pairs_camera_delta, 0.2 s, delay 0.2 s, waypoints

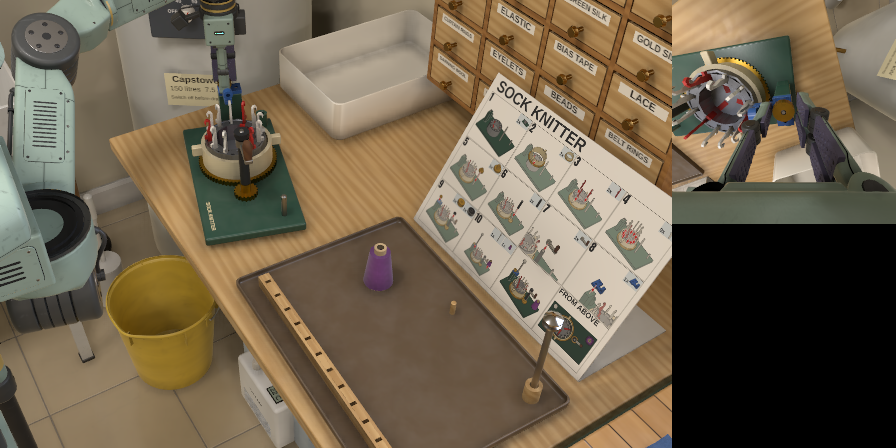R -213 -278 1579, -2 73 68, -10 -68 73, 31. Base. Camera 1016, 2 -73 -68

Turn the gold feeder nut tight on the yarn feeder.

position x=+0 y=+0 z=-1 rotation rx=+0.5 ry=-20.9 rz=-19.4 grip=-31 | base forward=-1 left=+0 turn_left=+0.0
